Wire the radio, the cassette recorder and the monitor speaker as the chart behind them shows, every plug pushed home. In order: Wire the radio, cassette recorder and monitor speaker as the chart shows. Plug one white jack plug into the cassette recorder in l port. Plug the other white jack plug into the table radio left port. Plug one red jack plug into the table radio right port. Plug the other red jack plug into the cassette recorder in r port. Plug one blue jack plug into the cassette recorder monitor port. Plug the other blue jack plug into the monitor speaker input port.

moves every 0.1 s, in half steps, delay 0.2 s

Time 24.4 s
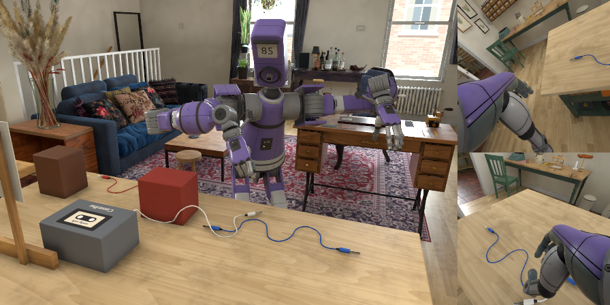C519 R525615519544589513502513401014t517526606i517567607m506543574r490540566e436583572 L643598560500600500485500599096t515512623i521394624m504394625r487393622e670579647

R575556427487460511500
R574554429485462511500
R568552435487464509500
R559546442489468507500
R544534456490476505500
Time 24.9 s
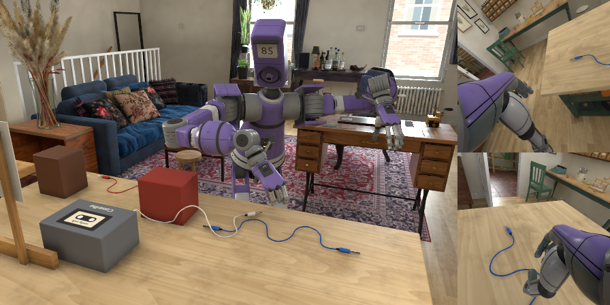C519 R545630501529594516539504408014t517526606i517567607m506543574r490540566e457589554 L643598560500600500485500599096t515512623i521394624m504394625r487393622e670579647

R527522469492484505500
R513512485
R503504494498498500500
hold
hold
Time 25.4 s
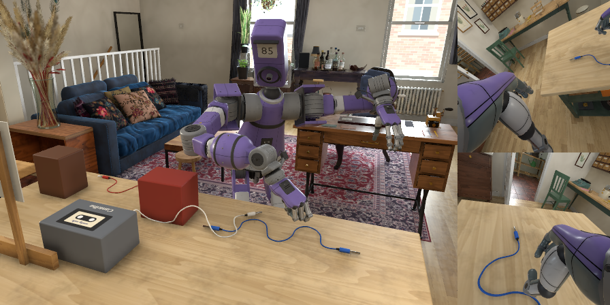C519 R556638491521597515557501418014t517526606i517567607m506543574r490540566e471593548 L643598560500600500485500599096t515512623i521394624m504394625r487393622e670579647

B499500499
B491500491
B477501476
B461503460
B450505449
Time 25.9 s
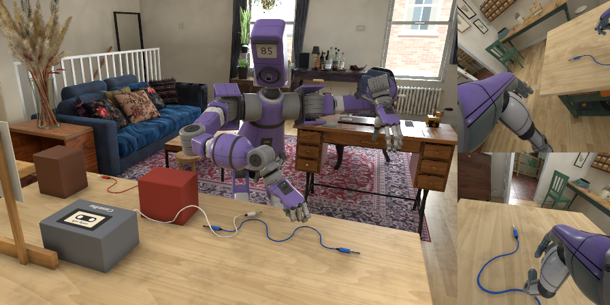C519 R551639494521597515555501416014t517526606i517567607m506543574r490540566e468593554 L640599560500600500488500599096t515512623i521394624m504394625r487393622e669579647

B444505443
B445505444
B453504452
B465503464
B481502480
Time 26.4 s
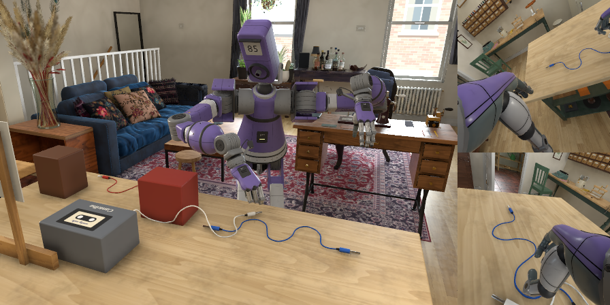C519 R520638524524597509538500407014t517526606i517567607m506543574r490540566e451593598 L621598572500600500507500600096t515512623i521394624m504394625r487393622e667579650

hold
hold
hold
hold
R500496504
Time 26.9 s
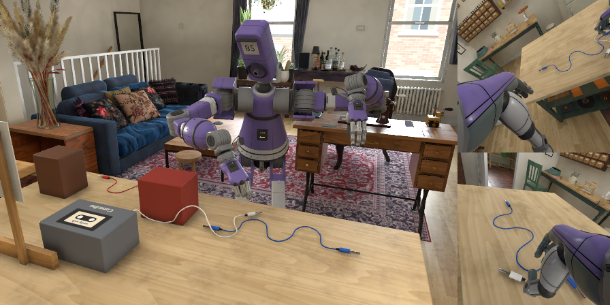C519 R516638528524597509534500406014t517526606i517567607m506543574r490540566e449593606 L618598573500600500511500599096t515512623i521394624m504394625r487393622e667579650

hold
hold
R500518500
R500536500
R498550500
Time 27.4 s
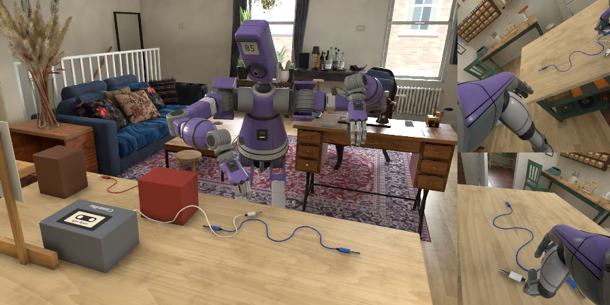C519 R516639529524597509534500406014t517526606i517567607m506543574r490540566e449594606 L618598574500600500511500599096t515512623i521394624m504394625r487393622e666579650

R498556500
R500548502
R500534502
R500516500
R500506500
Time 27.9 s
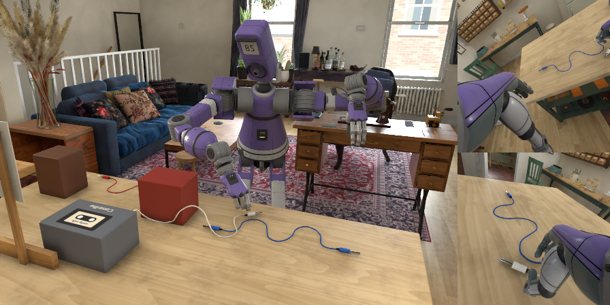C519 R516651529524597509534500406014t517526606i517567607m506543574r490540566e450599607 L618598574500600500511500599096t515512623i521394624m504394625r487393622e666579650

hold
hold
R511510505500498498500
R521522508
R521528508
R513524505t500502500i500498500
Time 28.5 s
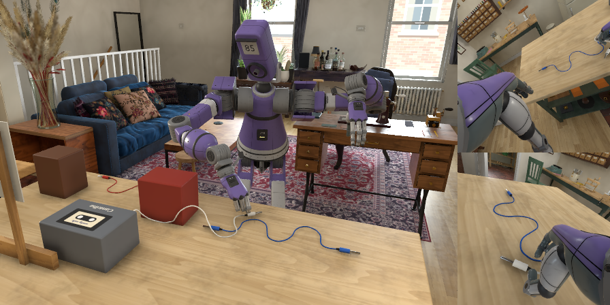C519 R517653530525596509535500406014t517526606i517567607m506543574r490540566e451601607 L618598574500600500511500599096t515512623i521394624m504394625r487393622e666579650

R506520501t500505500i500495500
R502514500
R500510500i500495500
R500508500i500495500
Rt500501500i500495500
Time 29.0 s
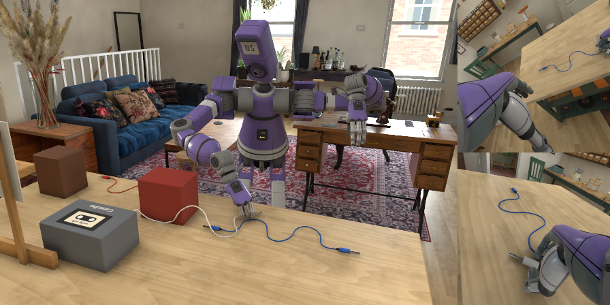C519 R520659530525596509535500406008t517531606i518563608m506543574r490540566e452603607 L618598574500600500511500599096t515512623i521394624m504394625r487393622e666579650

Rt501502500i501495500
Rt501503500i501495500
Rt501500500i500499500
R500496500t501509496i502491495m500500499r500500498
R500490500t501517491i503484489m500500497r500500497
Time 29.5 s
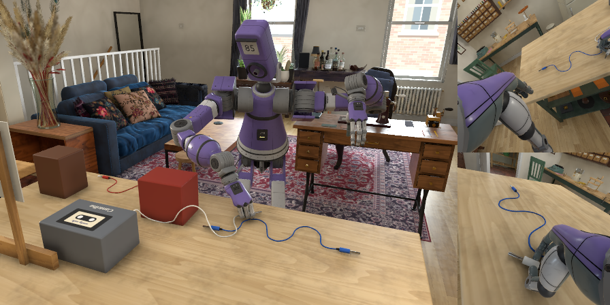C519 R520659530525596509535500406003t518533606i519558608m506543574r490540566e453603607 L618598574500600500511500599096t515512623i521394624m504394625r487393622e666579650

R500480500t502522487i504480485r500500497
R500472500m500500497r500500497
R500464500t503521487i504480486m500500497r500500497
R500464500m500500497r500500497
R500476500m500500497r500500497
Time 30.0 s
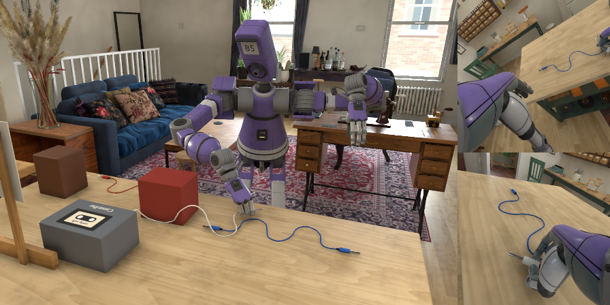C519 R520655530525596509535500406000t518535606i519557608m506543570r490540562e452601606 L618598574500600500511500599096t515512623i521394624m504394625r487393622e666579650

hold
Rm500500497r500501497
hold
R498496500
R494476497498510496500t502520487i505479485m500501498r500501499
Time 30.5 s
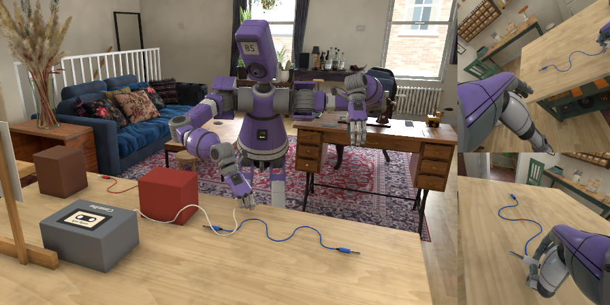C519 R520651530525596509535500406000t518535606i518557608m506543565r490541557e451600606 L618598574500600500511500599096t515512623i521394624m504394625r487393622e666579650

R487452493497522490500
R481426490494534482500
R475406486494542478500
R472390485492548477500
R473390487492550475500
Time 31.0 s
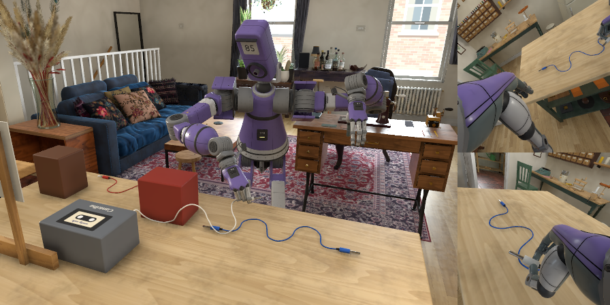C519 R518641529532595503521496402000t518535606i518557608m506544563r490542556e447597608 L618598574500600500511500599096t515512623i521394624m504394625r487393622e666579650

R475390486492550475500
R475392486494550476500
R473398490494550476500
R474416500496550480500
R476446520503552486500
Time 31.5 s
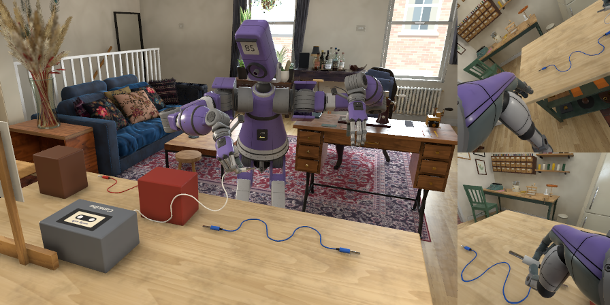C519 R510608524549583474469489406000t518535606i518557608m506544563r490542556e441589611 L618598574500600500511500599096t515512623i521394624m504394625r487393622e666579650

R478478538509552491500e502478496
R477514558516552497500
R475538575522552500500
R476552583526552502500
R478558582528550501500e511486491
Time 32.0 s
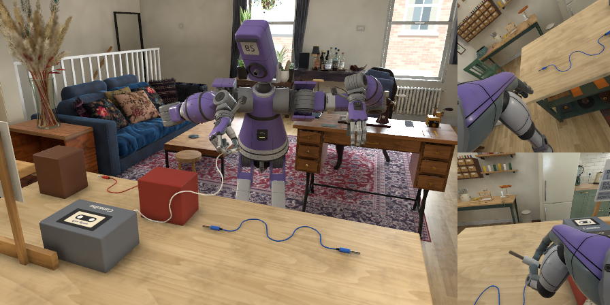C519 R503601533540581457428499431000t518535606i518557608m506544563r490542556e442585611 L618598574500600500511500599096t515512623i521394624m504394625r487393622e666579650

R477562580528550501500e507468493
R473562581526552502500e504464496
R471566575526550500500e502470498
R464574570524548496500e496478504
R455582558519546492500e487486513
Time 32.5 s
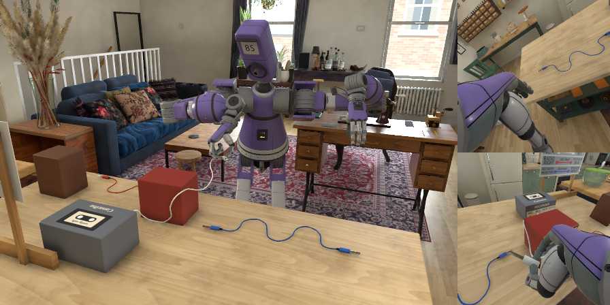C519 R495616554521590461404510472000t518535606i518557608m506544563r490542556e442579610 L618598574500600500511500599096t515512623i521394624m504394625r487393622e666579650

R449592551517546488500e480488520
R446594541513546485500e476494524
R445594537511544485500t502521487m500501500r500501500e471516529
R454578522507534487500e476528524
R464560503505522491500
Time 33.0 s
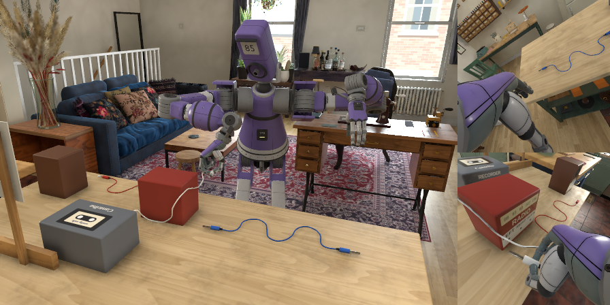C519 R482639568515593467404521516000t518535606i518557608m506544563r490542556e436578616 L618598574500600500511500599096t515512623i521394624m504394625r487393622e666579650

R474538484502512496500
R484524475
R492510481
hold
hold
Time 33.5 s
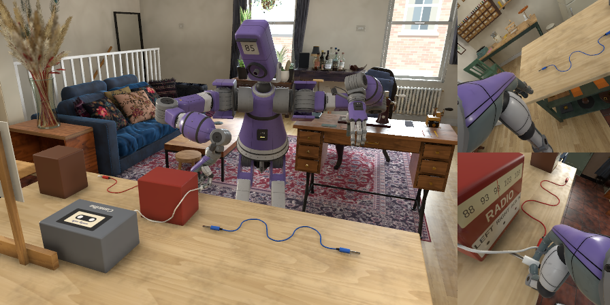C519 R475651566515593467408526531001t518535606i518557608m506545563r490543556e435583617 L618598574500600500511500599096t515512623i521394624m504394625r487393622e666579650

hold
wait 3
R502500498
hold
R500500500
hold
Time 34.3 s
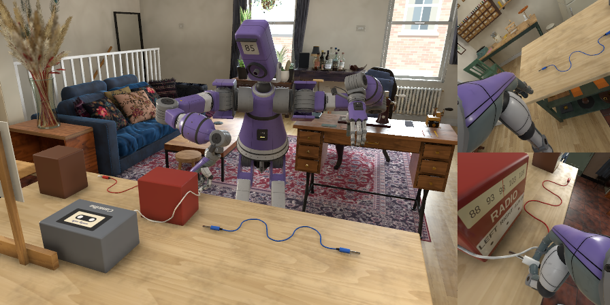C519 R475651565515593467408526530001t518535606i518557608m506545563r490543556e435583617 L618598574500600500511500599096t515512623i521394624m504394625r487393622e666579650

R500500500502498500500
R506498499508492499500
R512498499514484497500
R514498499518480496500
R516498498520478496500
R516496498522478496500
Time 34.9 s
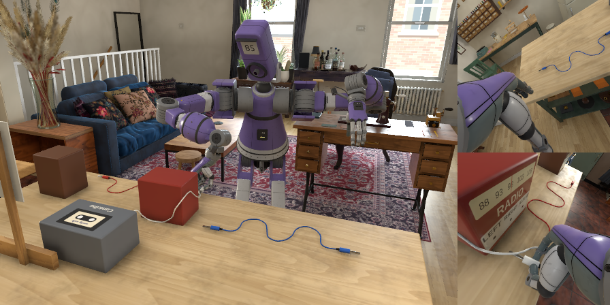C519 R477651566519595477406525523001t518535606i518557608m506545563r490543556e436582616 L618598574500600500511500599096t515512623i521394624m504394625r487393622e666579650

R518496498522478496500
R518498498520478496500
R518498498520478498500
R514498499518480498500
R512498499514484497500
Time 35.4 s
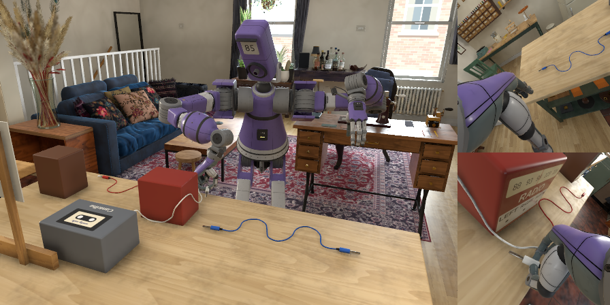C519 R482650566524597500403524509001t518535606i518557608m506545563r490543556e440581612 L618598574500600500511500599096t515512623i521394624m504394625r487393622e666579650

hold
R502500500502498500500
hold
hold
R500496500490502501500
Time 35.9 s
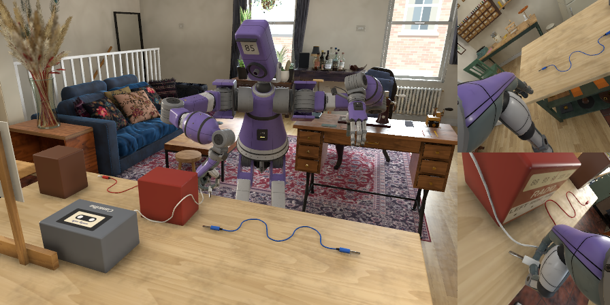C519 R483650566525596508403525503001t518535606i518557608m506545563r490543556e442581610 L618598574500600500511500599096t515512623i521394624m504394625r487393622e666579650

R500492502480504500500
R500488502476508500500
R498488502474508500500
R500488500472508501500e487490513
R500488500472508501500
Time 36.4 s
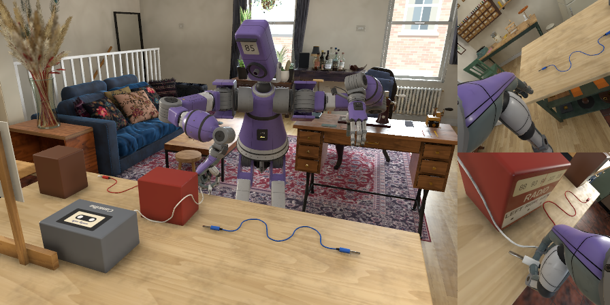C519 R483648566525596491403525503001t518535606i518557608m506545563r490543556e438580613 L618598574500600500511500599096t515512623i521394624m504394625r487393622e666579650

R500490502474510500500
R496490500478512500500
R488494499484514502500
R480498498492518501500
R474504498500524500500
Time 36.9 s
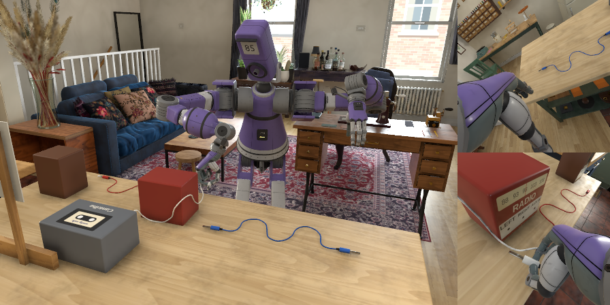C519 R482645565522592468404525507001t518535606i518557608m506545563r490543556e435580616 L618598574500600500511500599096t515512623i521394624m504394625r487393622e666579650

R468506497506526499500
R470512497508522499500
R476516496506518499500
R486524497502512500500
R496526500
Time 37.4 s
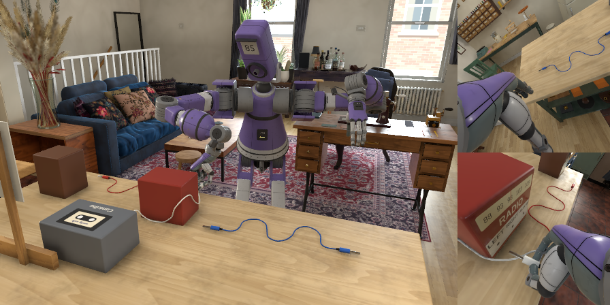C519 R475647564516593467407525526001t518535606i518557608m506545563r490543556e435581617 L618598574500600500511500599096t515512623i521394624m504394625r487393622e666579650

R500518500500500500500
hold
hold
hold
R497498490
R492498479500500498500
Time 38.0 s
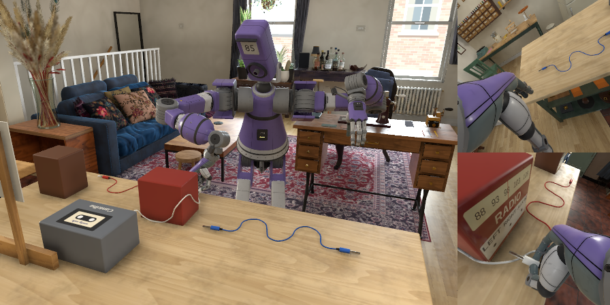C519 R474652564515593467408525529001t518535606i518557608m506545563r490543556e435583617 L618598574500600500511500599096t515512623i521394624m504394625r487393622e666579650

R492498477
R494500482
R495500486
R495500488
R495500486
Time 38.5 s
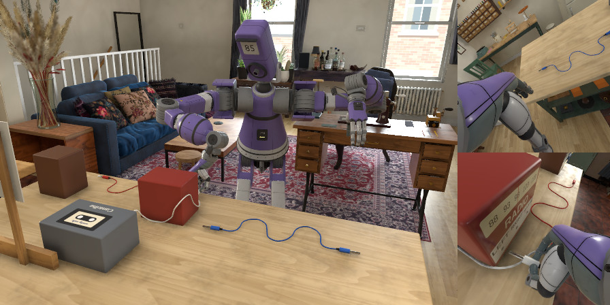C519 R473651560516593467408526529001t518535606i518557608m506545563r490543556e436583616 L618598574500600500511500599096t515512623i521394624m504394625r487393622e666579650

R497500486
R497500486
R497500488
R497500494
R498500498
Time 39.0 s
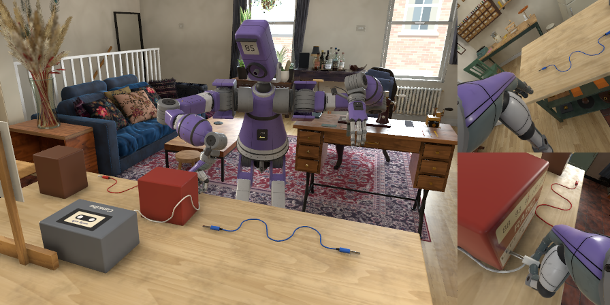C519 R471651556516593467408526529001t518535606i518557608m506545563r490543556e437583615 L618598574500600500511500599096t515512623i521394624m504394625r487393622e666579650

hold
hold
R497500494
R497500488
R497500486
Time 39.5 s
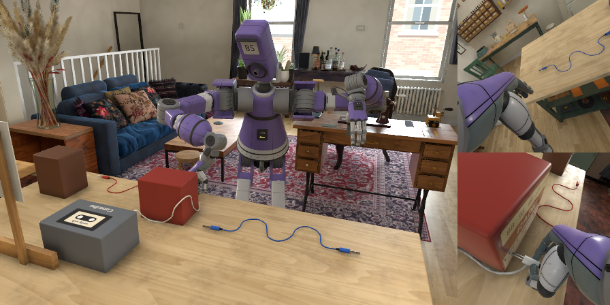C519 R471651555516593467408526529001t518535606i518557608m506545563r490543556e437583615 L618598574500600500511500599096t515512623i521394624m504394625r487393622e666579650

R497500484
R496500482
R496500482500498498500
R497500486495498492500
R497500488492500483500
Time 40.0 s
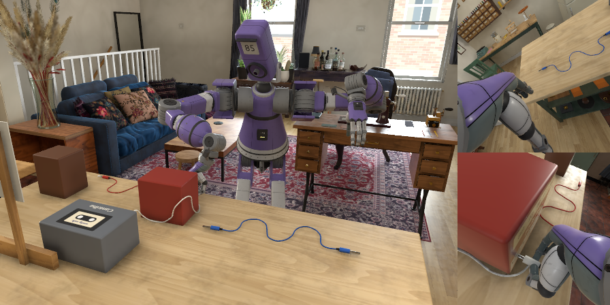C519 R470651552517593468408527529001t517535606i518557608m506545563r490543556e438583614 L618598574500600500511500599096t515512623i521394624m504394625r487393622e666579650

R497502488490500475500
R497502488489500471500
R497502488489500471500
R497502488490498475500
R499500488493498485500
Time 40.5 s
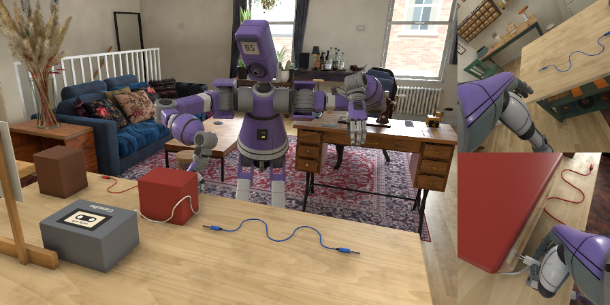C519 R470651552533586461415545527001t517535605i518557608m506545563r490543556e433584619 L618598574500600500511500599096t515512623i521394624m504394625r487393622e666579650

R499500488
R499500488500500504500e507492489
R499500486503500514500
R499500486508498521500
R499498486511498527500
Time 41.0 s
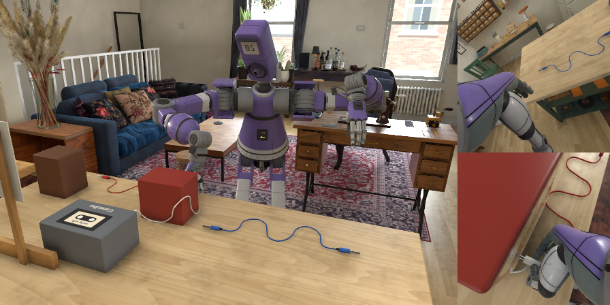C519 R470651551537584459417549526001t517535605i518557608m506545563r490543556e431584622 L618598574500600500511500599096t515512623i521394624m504394625r487393622e666579650

R499498486511500529500
R499498488509500527500
R499498486506498520500
R497500484
R496500482
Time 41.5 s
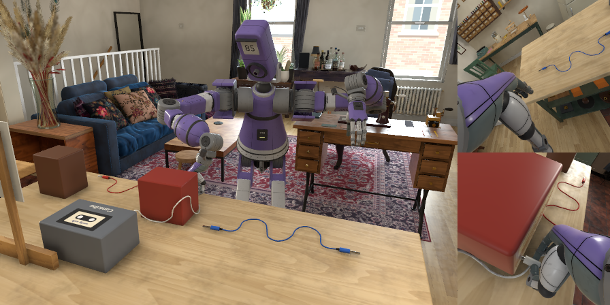C519 R470651551518592466409529529001t517535606i518557608m506545563r490543556e437583615 L618598574500600500511500599096t515512623i521394624m504394625r487393622e666579650

R496500480
hold
R497500486
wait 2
R499500494500500500500t504519489i505481487
R500500500t502509496i502492494m500499505r500498504
R500500500t501497501i500505499m500498508r500497507
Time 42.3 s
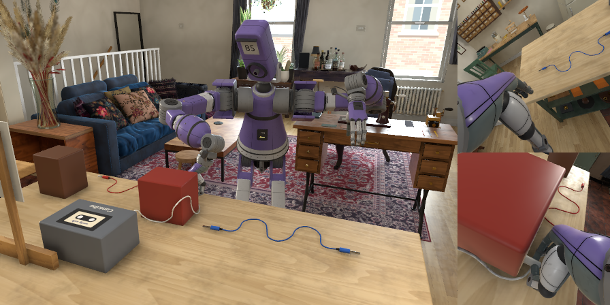C519 R469651549516593467408526529001t516536605i518557608m506545563r490543556e439583613 L618598574500600500511500599096t515512623i521394624m504394625r487393622e666579650

Rt500493500i499510500m500500506r500499506
Rt500491501i498510500m500500506r500499506
R500498502t500492501i499506500m500500504
R497480508t500497501i500501500
R495460515500498500500
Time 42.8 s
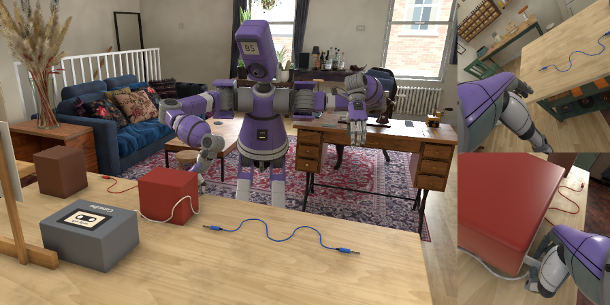C519 R469651549516593467408526529013t517528606i517567608m507544572r490540565e439583613 L618598574500600500511500599096t515512623i521394624m504394625r487393622e666579650

R502454522500488502500t500501500
R511454529500478504500
R521452536501464506500
R532448543501452508500e482468524
R536450545501446510500e480470526
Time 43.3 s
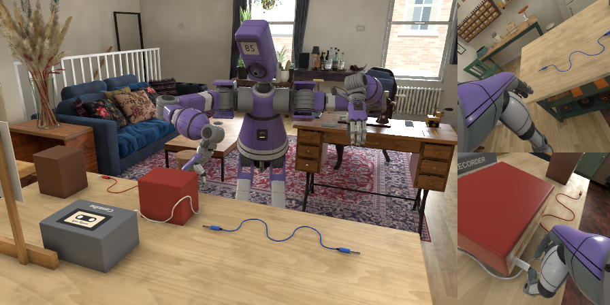C519 R470641555518593469405524518014t517527607i517567608m506544574r490540566e434577618 L618598574500600500511500599096t515512623i521394624m504394625r487393622e666579650

R533454547501446510500e481472528
R517464553501446508500
R499476554501446508500
R479498550499446508500
R464520540497446506500
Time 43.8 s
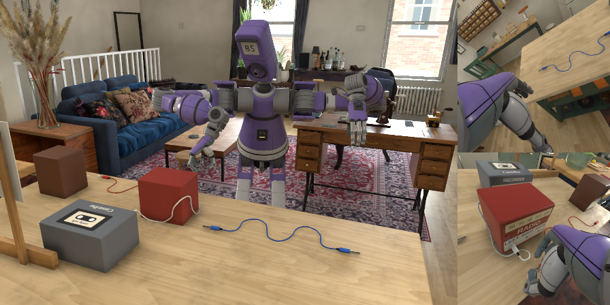C519 R477629569523595480406516469014t517527607i517567608m506544574r490540566e427572629 L618598574500600500511500599096t515512623i521394624m504394625r487393622e666579650

R456540522495444507500
R450554507493444507500
R447562497492444505500
R449562495492446505500
R451558497492450505500
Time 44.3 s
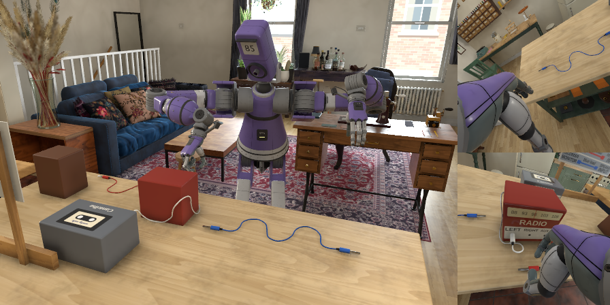C519 R467638576525596488433508426014t517527607i517567608m506544574r490540566e416580653 L618598574500600500511500599096t515512623i521394624m504394625r487393622e666579650

R458550498492456505500
R468538497494468503500
R478528496496478502500
R488514497
R496504500498498500500
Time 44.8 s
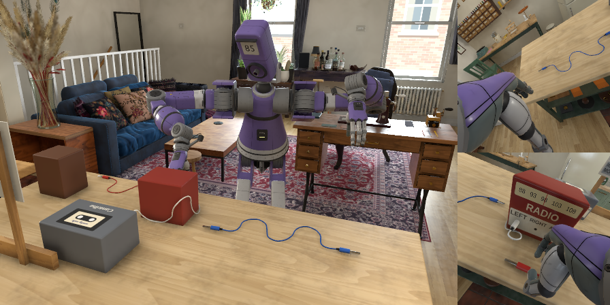C519 R456651575525597492467501406014t517527607i517567608m506544574r490540566e415583664 L618598574500600500511500599096t515512623i521394624m504394625r487393622e666579650

hold
R500500500
R500502500
R506508497500504500500
R514512495500506500500
